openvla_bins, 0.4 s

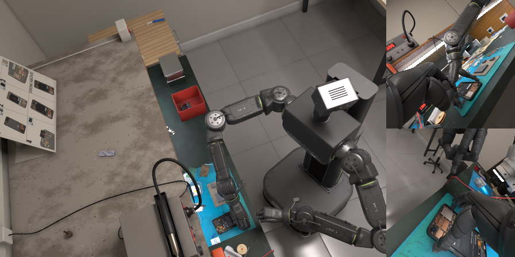R 225 403 1654, 16 50 85, 42 74 -52, 81, tips 12 -15 101, 18 95 101, 3 96 102, -10 94 100, -23 92 83. L 290 377 1575, -48 36 80, 87 35 36, 0, tips 18 -37 68, 15 -38 104, 5 -37 63, -8 -34 56, -19 -32 50. Base. Camera 1657, -16 -50 -85

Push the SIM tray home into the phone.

126 125 128 128 128 128 247 128 131 130 128 128 128 128 124 129 128 123 129 128 125 130 128 128 128 128 128 128 0 128 128 128 128 128 128 128 128 128 128 128 128 128 128 128 128 128 128
